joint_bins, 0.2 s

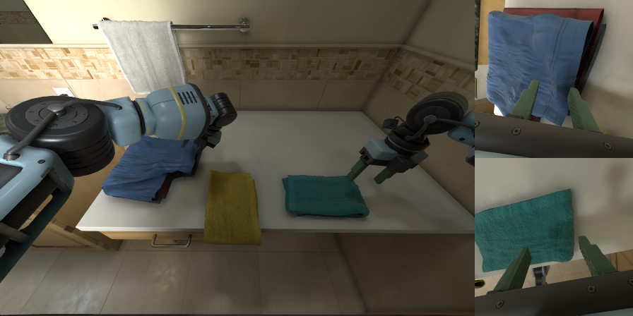R joints 133 67 -104 105 -82 84 -140, 491 -370 892, 0 8 -100, -6 -100 -8, 71. L joints 125 6 -111 59 76 -100 50, 645 171 871, 13 60 -79, 1 -79 -61, 44. Torso joints 356. Base. Head 0 46. Camera 212 0 1259, 70 0 -72, 0 -100 0

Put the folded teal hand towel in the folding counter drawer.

128 128 128 128 128 128 128 164 130 126 130 128 129 126 128 101 128 128 128 128 128 128
